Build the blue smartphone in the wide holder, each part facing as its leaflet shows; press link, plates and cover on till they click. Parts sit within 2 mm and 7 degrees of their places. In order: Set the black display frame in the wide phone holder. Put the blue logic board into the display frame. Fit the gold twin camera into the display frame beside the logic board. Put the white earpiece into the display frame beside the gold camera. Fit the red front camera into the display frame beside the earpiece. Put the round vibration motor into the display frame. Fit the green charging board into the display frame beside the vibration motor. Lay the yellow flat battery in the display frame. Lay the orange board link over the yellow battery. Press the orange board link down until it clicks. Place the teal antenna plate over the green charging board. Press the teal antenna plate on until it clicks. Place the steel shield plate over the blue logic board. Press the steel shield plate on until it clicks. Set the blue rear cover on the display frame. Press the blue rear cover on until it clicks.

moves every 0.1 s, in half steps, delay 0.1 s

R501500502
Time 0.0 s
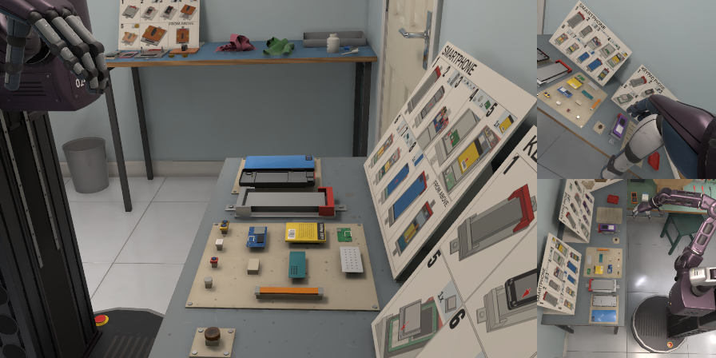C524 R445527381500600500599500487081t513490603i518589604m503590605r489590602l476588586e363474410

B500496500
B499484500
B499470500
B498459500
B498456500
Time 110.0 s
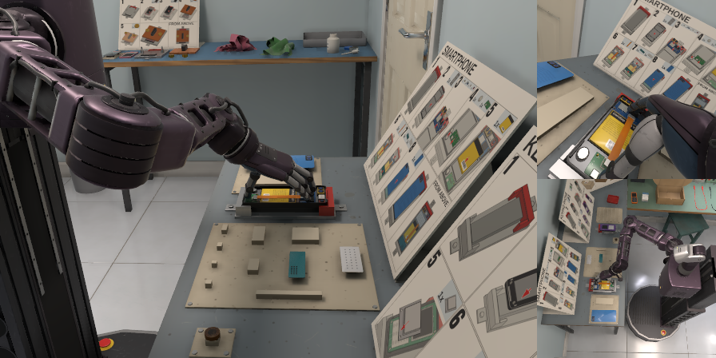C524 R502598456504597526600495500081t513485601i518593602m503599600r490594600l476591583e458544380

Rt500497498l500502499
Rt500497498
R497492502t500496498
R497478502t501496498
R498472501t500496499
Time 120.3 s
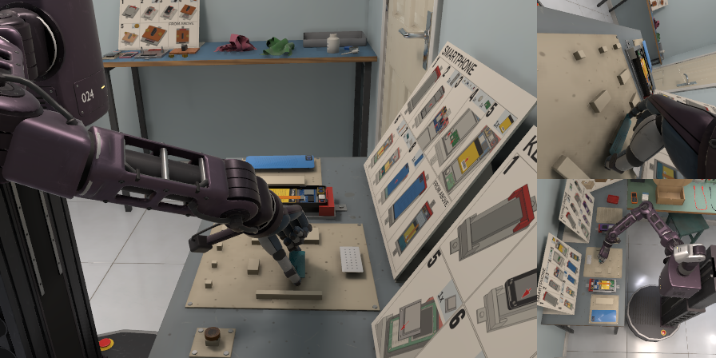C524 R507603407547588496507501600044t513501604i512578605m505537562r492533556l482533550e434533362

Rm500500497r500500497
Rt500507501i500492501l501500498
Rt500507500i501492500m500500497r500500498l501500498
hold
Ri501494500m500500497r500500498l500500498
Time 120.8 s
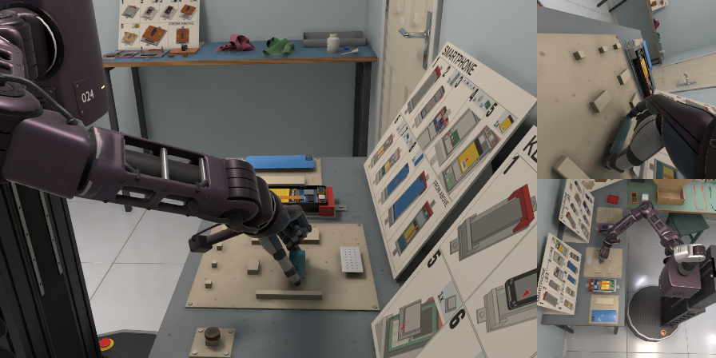C524 R507603407547588496507501600043t512501605i513577605m505537558r492533552l482533547e434533362

hold
R499494503
R498474505
R494452515
R484452546
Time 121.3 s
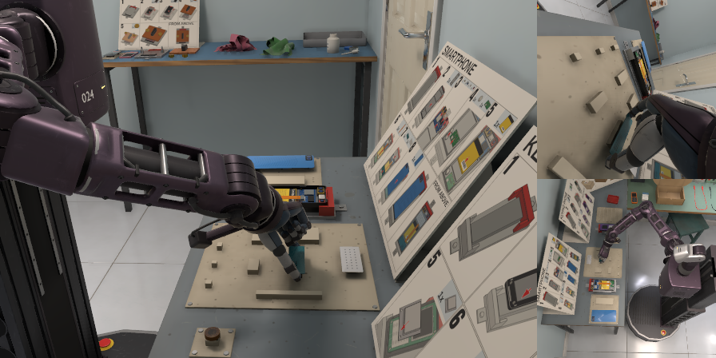C524 R507600407547588496507501600043t512501604i513577605m505537556r492533551l482533546e434532362

R472466580
R464484603
R462494611
R460500612e544496521
R460500612
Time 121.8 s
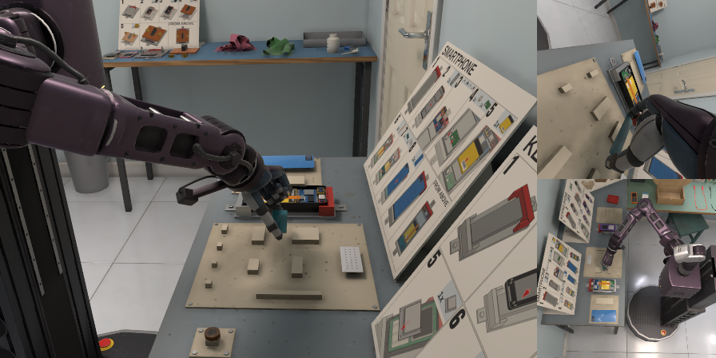C524 R501595427547588496507501600043t512501604i513577605m505537556r492533551l482533546e438525364

R462500611
R464498610502500499500
R466498602
R469500591t501507501i499494501r500501499l500501499
R477502566
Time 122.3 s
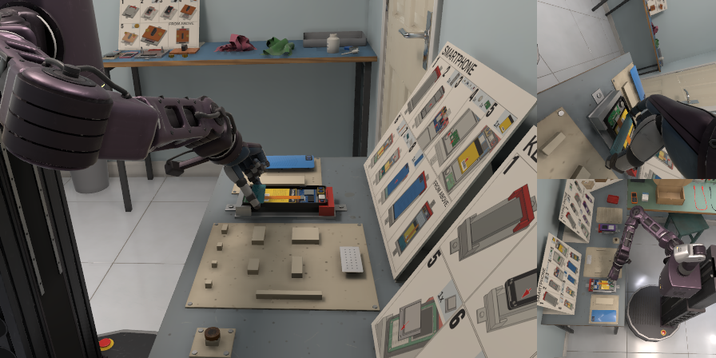C524 R492594452547588496507501600043t512501604i513577605m505537556r492533551l482533546e448534370

R485504543
R491506521
R496508509
hold
hold
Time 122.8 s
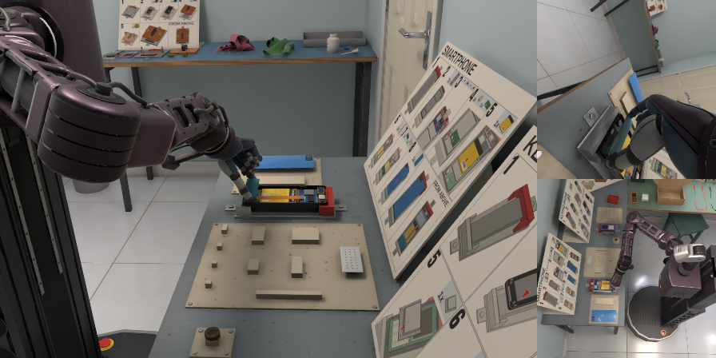C524 R490596459547588497507500600043t513501605i512577605m505537556r492534550l482534545e453539375

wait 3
R500504500
R499508498
R499508498501500502500
Rt499507500i501493500r500501499
hold
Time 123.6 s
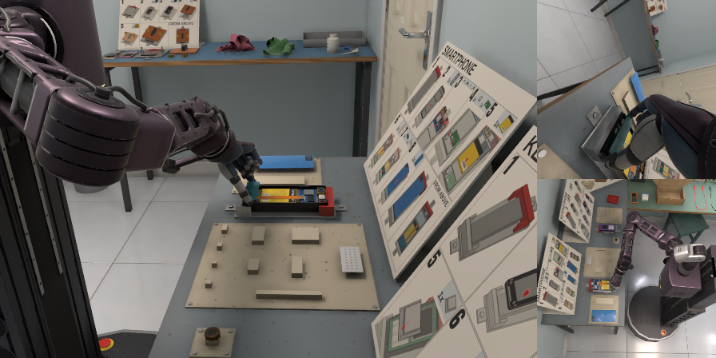C524 R489597459547588497507500600043t513501605i512577605m505537556r492534550l482534545e453540375

hold
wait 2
Rt500503500i500497500
Rt501500500i500499500
Rt500498500i500502500
Rt500496500i500504500
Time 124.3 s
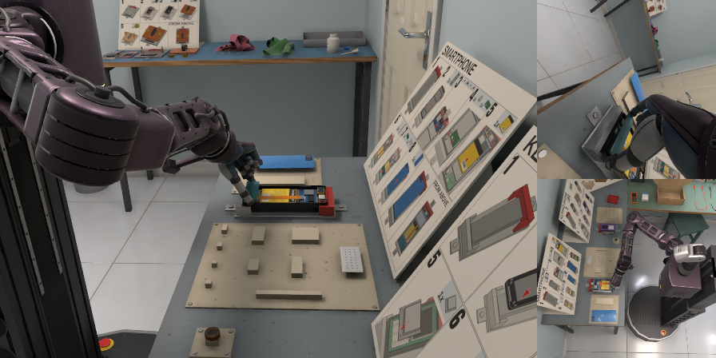C524 R490597459546589497507500600044t512501604i512577605m505537556r492535549l482534545e453540375

Rt500496500i500505500
Rt500498500i500504500
Rt500499500m500500503r500500502l500500501
Rm500500505l500500503
Ri501499500m500500505r500498503
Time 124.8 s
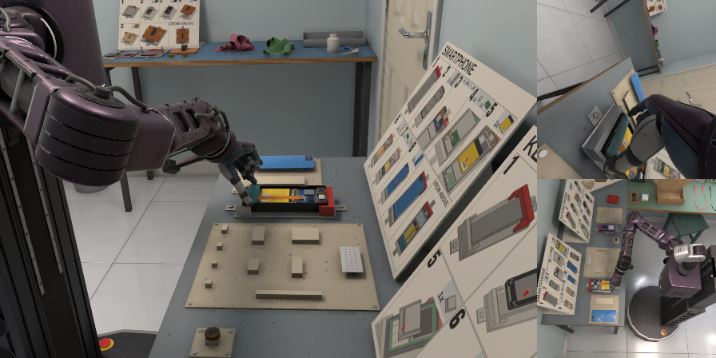C524 R490597459546589497507500600051t512496604i512584605m505536558r492535550l482534545e453540375

Rr500498503l500500502
R499496503m500500502r500499503l500500501
R499490503l500500501
R499488503r500501502l501499502
hold
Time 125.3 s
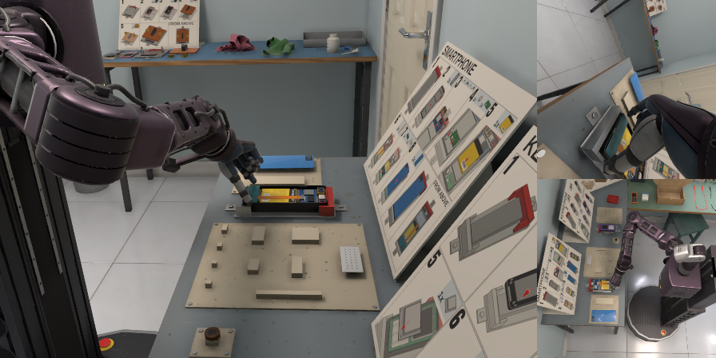C524 R490596459546589497507500600051t512496604i513582605m505536562r492533554l482534548e453540375

hold
hold
R501500502500500512500t501507500i500492500
R503498501502500524500t501513500i500486500
R505498502503500533500t500512500i500493500
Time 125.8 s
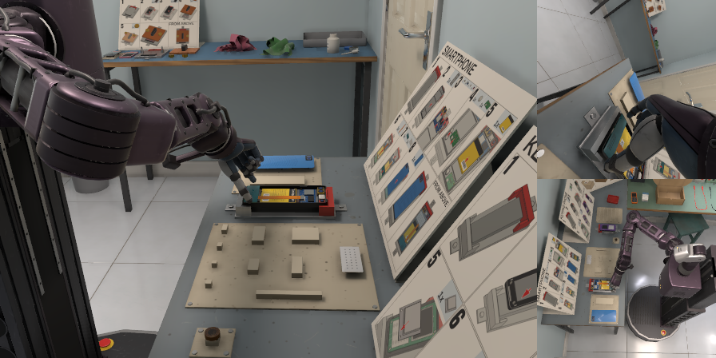C524 R490596459543590497507500600044t513500604i513577605m505536562r492534555l482533550e453539375

R505498502504500535500t500505500i500494500
R505498502502500536500
R505496502502500536500t501508500i501488500m500500499r500500499e525458520
R505496502503500533500t500502500i500499500m501500500r499500500
R504498502502502529500t500510499i500491499m500500499r500500499l500500499
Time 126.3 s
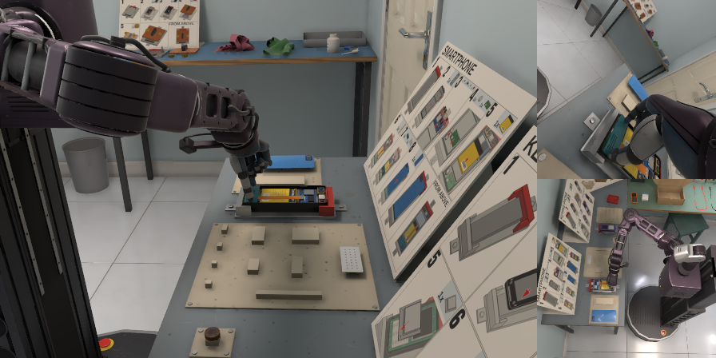C524 R490596459516599499507500600026t513512605i513564605m505536562r492534555l482533550e459529379

R501502502502500520500t499498500i499505500m500500501r500500501l500500501
R499508503500500509500t500497500l500500501
R498512501
R498512501
R498516501t500498500
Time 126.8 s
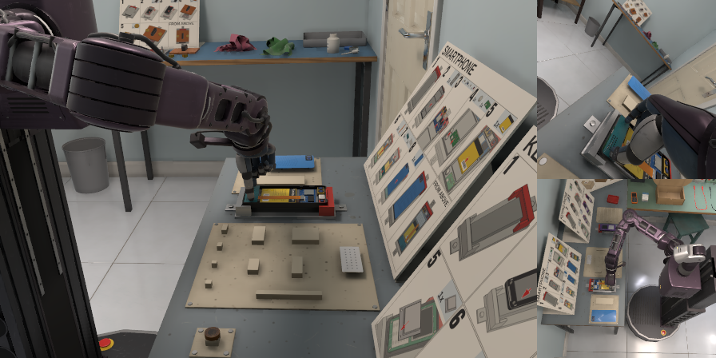C524 R490596459505600500507499600028t512512604i512567605m505536563r492534556l482533550e461528381

R498520501t500497500
R497524499i501502501
R499528498i501503501
Rt501498501
R499528498i501504501
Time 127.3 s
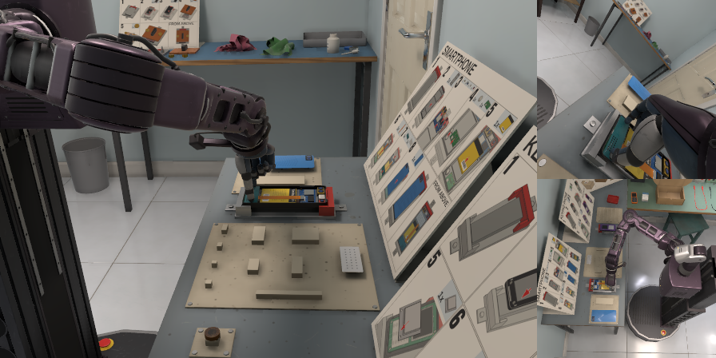C524 R490597459506600501507499600028t512510604i512566605m505536563r492534556l482533550e461529381

Ri501505501
R499526498
R499522498t501498501i501506500
R499514498
R499504498i501507500
R497494499t501496501
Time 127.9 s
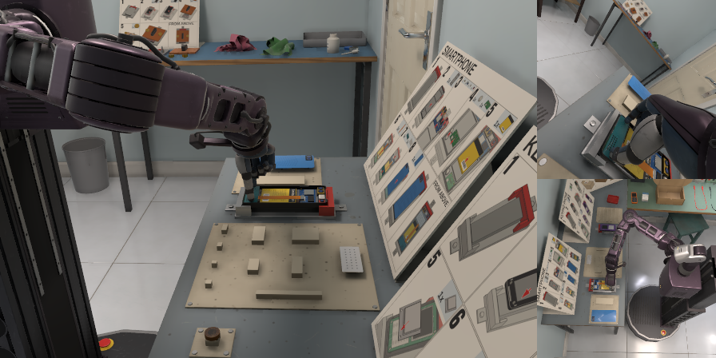C524 R490596459506600500507500600028t512511605i513568605m505536563r492534556l482533550e461529381

R498486501i501504500
R498482501t501497500e498486497
R498486501t500501499i500497500
Rt499502499i499496500
R499498503
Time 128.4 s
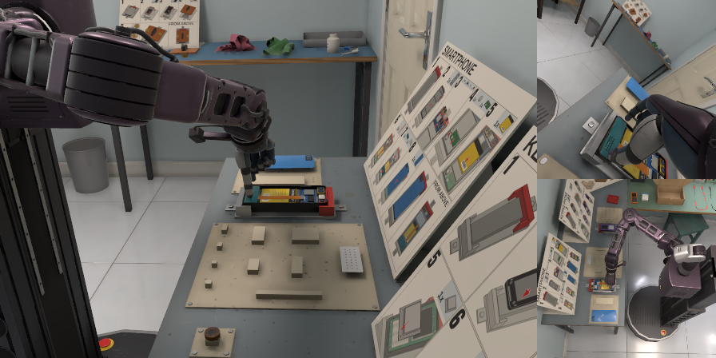C524 R490594459505600500507500600033t513509605i513571605m505536563r492534556l482533550e460527380

hold
hold
R516500479499500494500t500487500i500512500
R535500452499500487500t500485500i500515500
R559502418497500479500
R574504399497500474500
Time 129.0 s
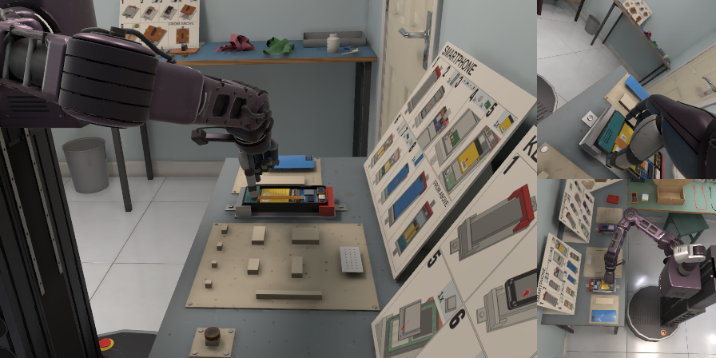C524 R493594455509600500507499600046t512500605i513580606m505536563r492534556l482533550e458527378

R583504386496500472500
R585502385497500470500e459516468
R585502383497500470500e466518476
R584502384496500468500
R579506391497502470500
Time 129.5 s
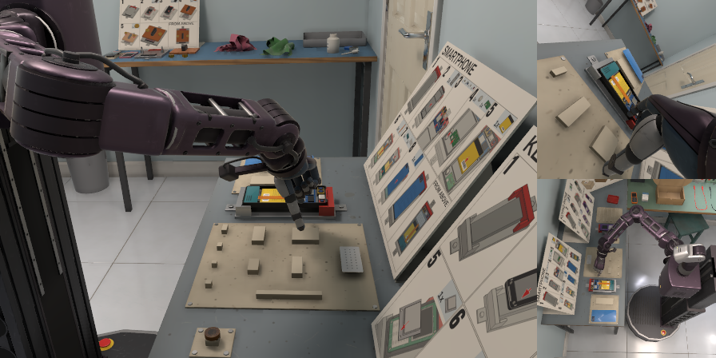C524 R513594429530595498507500600053t512494604i513584605m505536563r492534556l482533550e449532371

R570510405496502472500
R547516437496500481500
R527522466
R508520491
R502514499
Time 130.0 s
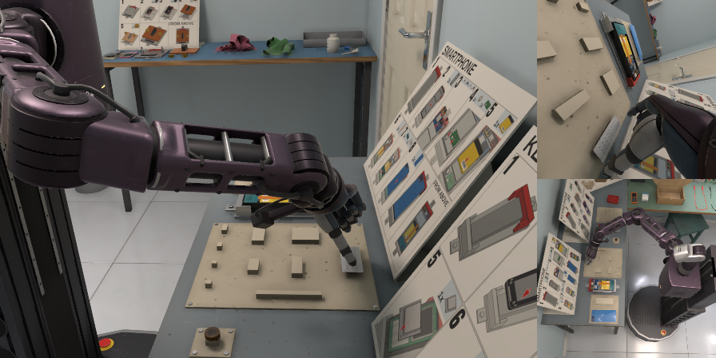C524 R527597410546589496507500600053t512494604i513584605m505536563r492534556l482533550e447538370

hold
hold
hold
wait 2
R499510503
R499520503
